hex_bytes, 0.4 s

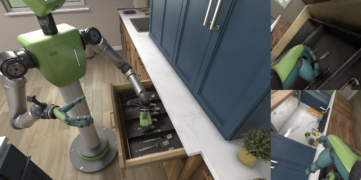R -216 465 411, 90 -17 40, 42 11 -90, 96, tips 15 -12 123, 21 106 124, 4 106 125, -13 107 122, -28 104 102. L 44 864 567, 5 100 0, 1 0 100, 3, tips 18 -34 106, 18 -59 107, 6 -44 70, -10 -41 63, -22 -40 57. Camera 866, -1 67 75, 100 1 0

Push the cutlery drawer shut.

8008008008008008000008008008008008008008008008008008008008008008007FE8007A6800800800F057F97EC7FF80180F7FF80080781A80080080C7FF80180C
